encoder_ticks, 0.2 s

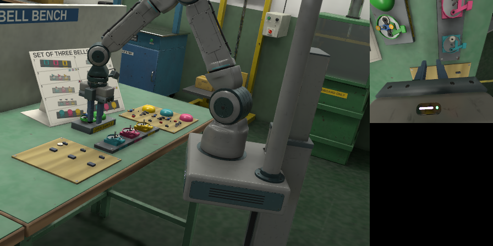R joints 27 27 23 116 -16 41 -59, 498 -66 83, -2 -1 -100, -91 42 1, 25. Torso joints 483. Base. Camera 225 1330 595, -2 -95 -32, -99 -3 15
2358,2356,2311,3364,1862,2517,1379,25,483,0,0,2048

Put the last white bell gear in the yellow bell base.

2291,2409,2309,3276,1856,2551,1432,25,483,0,0,2048
